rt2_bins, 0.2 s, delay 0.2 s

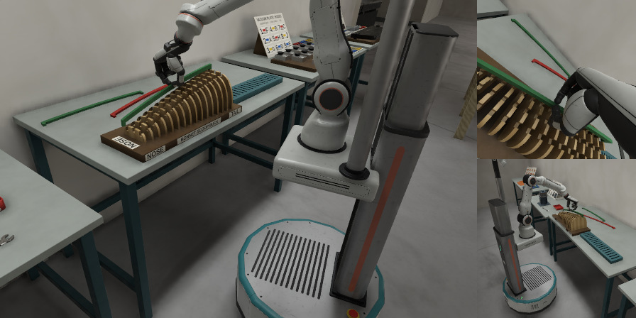R 662 -18 953, -7 -17 -98, 97 -25 -3, 0, tips 25 52 154, 26 78 157, 9 64 89, -14 61 79, -31 60 72. Base. Camera 2 1064 1381, 28 -81 -51, -93 -35 6

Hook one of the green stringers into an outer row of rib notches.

0 128 128 124 124 129 128 255 128 128 128 128 128 128 128 128 128 128 128 128 128 128 128 128 128 128
